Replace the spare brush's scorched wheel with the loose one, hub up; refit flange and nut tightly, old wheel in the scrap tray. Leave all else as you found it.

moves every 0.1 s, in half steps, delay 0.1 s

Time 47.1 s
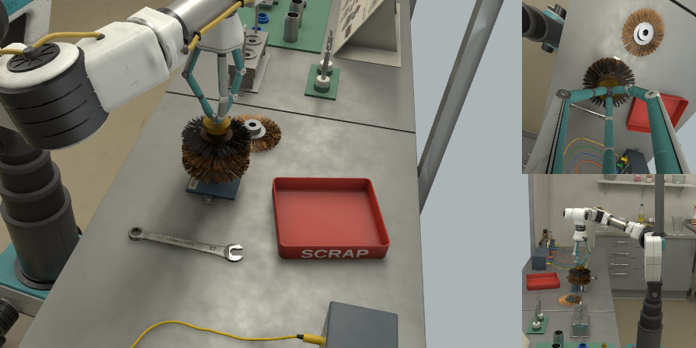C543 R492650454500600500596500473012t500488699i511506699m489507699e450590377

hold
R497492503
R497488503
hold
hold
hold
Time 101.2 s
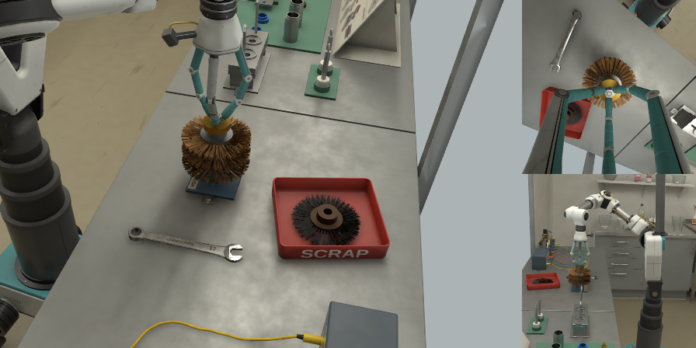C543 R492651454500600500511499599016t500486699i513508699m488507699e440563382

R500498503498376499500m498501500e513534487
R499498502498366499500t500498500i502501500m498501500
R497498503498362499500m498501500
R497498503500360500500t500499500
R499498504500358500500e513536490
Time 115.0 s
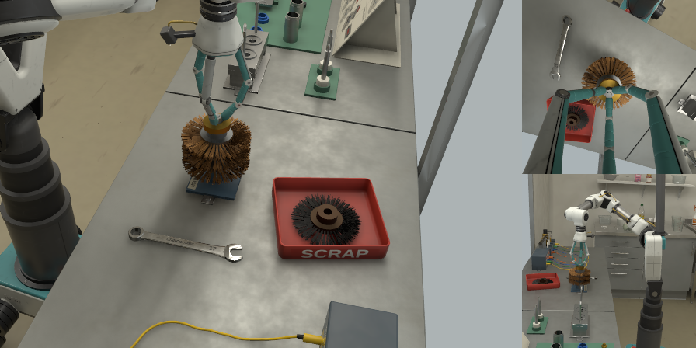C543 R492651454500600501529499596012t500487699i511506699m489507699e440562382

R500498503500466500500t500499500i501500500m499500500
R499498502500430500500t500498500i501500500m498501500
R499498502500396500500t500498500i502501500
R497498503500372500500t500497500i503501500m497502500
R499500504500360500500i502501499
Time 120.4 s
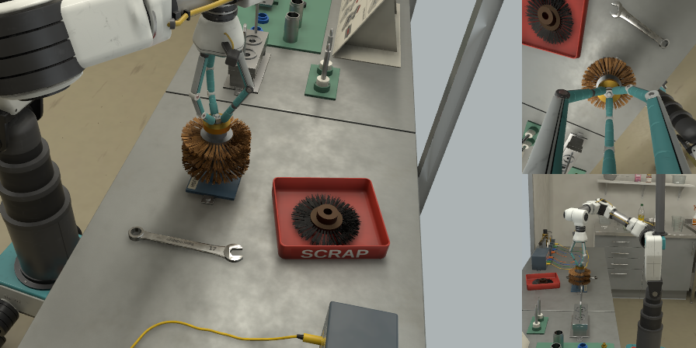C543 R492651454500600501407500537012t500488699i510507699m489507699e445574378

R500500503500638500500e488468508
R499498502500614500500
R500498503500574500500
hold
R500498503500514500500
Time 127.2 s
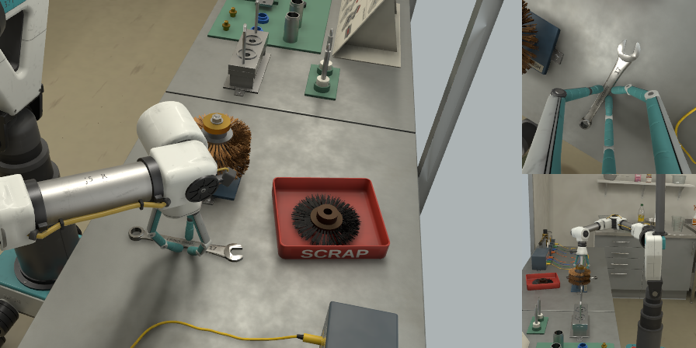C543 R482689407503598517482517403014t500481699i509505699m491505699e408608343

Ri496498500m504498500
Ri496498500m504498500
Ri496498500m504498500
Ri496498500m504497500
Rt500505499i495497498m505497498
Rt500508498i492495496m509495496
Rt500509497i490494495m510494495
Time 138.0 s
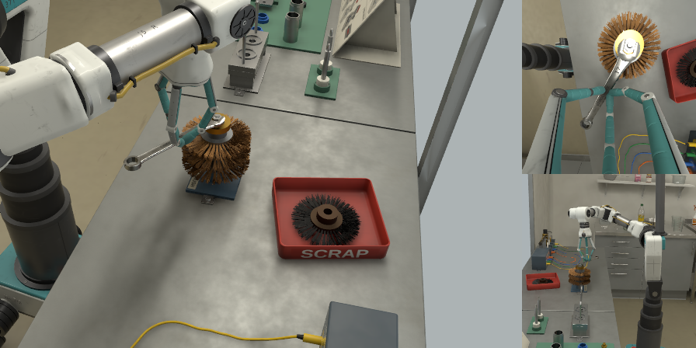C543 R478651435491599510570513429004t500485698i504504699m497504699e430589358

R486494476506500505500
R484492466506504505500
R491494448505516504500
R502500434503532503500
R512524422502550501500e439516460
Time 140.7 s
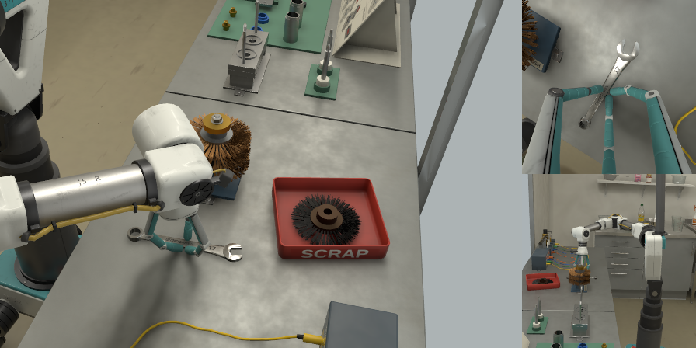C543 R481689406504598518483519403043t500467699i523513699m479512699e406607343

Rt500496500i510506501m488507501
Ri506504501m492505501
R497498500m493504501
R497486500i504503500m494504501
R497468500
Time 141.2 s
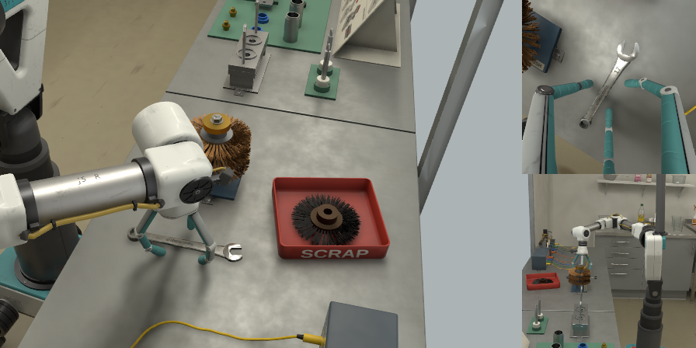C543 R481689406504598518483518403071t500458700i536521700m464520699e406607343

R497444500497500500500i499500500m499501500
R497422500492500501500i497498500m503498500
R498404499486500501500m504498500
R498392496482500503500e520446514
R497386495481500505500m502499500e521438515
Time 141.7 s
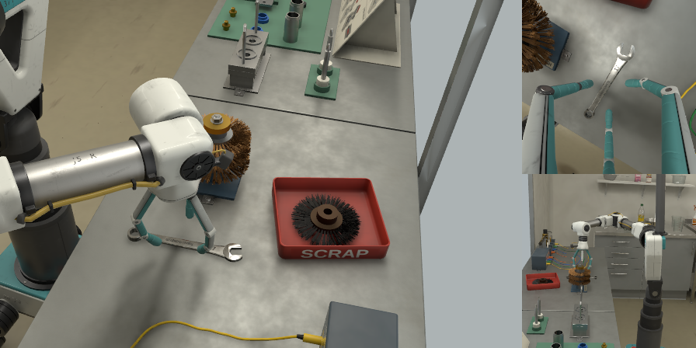C543 R481678405504599515483515403072t500458700i537521700m462522700e406603343

R495390493479500506500
R495406491481500505500
R495428488485500503500
R495454491490500502500
hold
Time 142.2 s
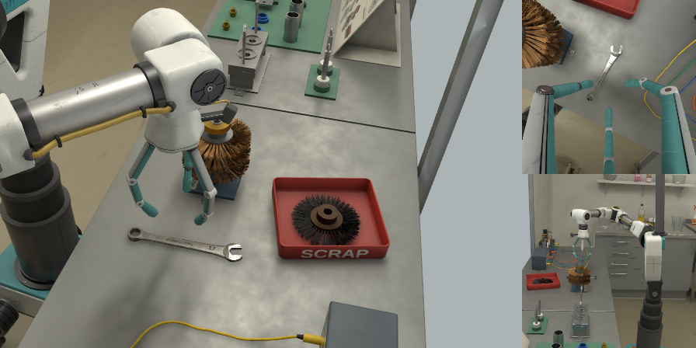C543 R480658403501600502483502402071t500458700i536521700m464521700e410591346

hold
hold
hold
hold
hold
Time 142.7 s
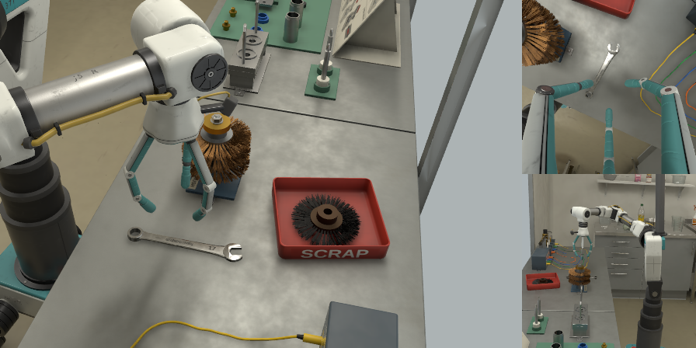C543 R480656401500600500483500402071t500458700i536521700m464521700e410590347

hold
hold
hold
hold
hold
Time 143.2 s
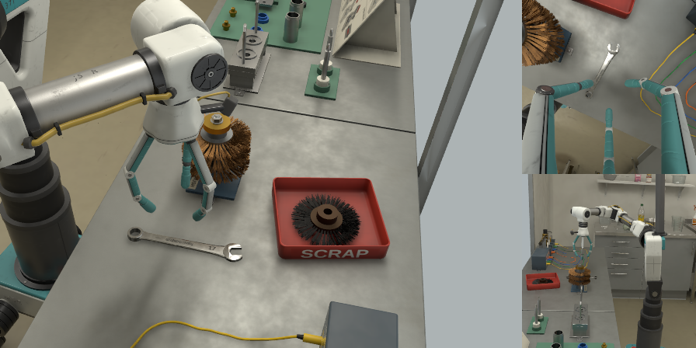C543 R480656401500600500483500402071t500458700i536521700m464521700e410590347

done
